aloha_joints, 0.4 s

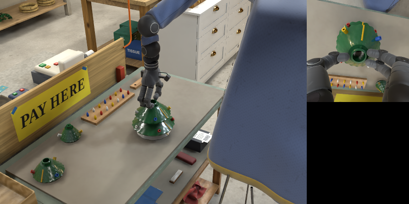R joints 98 47 -121 119 -65 -7 64, 623 -267 165, 0 2 -100, -8 100 1, 43, tips 0 -34 158, 15 32 160, -15 32 160. Torso joints 861. Base. Camera -152 899 1070, 46 -70 -54, -85 -53 -3
[1.713, 0.829, -2.105, 2.082, -1.135, -0.122, 1.115, 0.28, 0.000, -0.034, 0.158, 0.015, 0.032, 0.160, -0.015, 0.032, 0.160, 0.861, 0.000, 0.000, 0.000]

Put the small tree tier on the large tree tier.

[1.752, 0.805, -2.082, 2.090, -1.164, -0.077, 1.188, 0.21, 0.000, -0.028, 0.158, 0.015, 0.028, 0.160, -0.015, 0.027, 0.160, 0.861, 0.000, 0.000, 0.001]
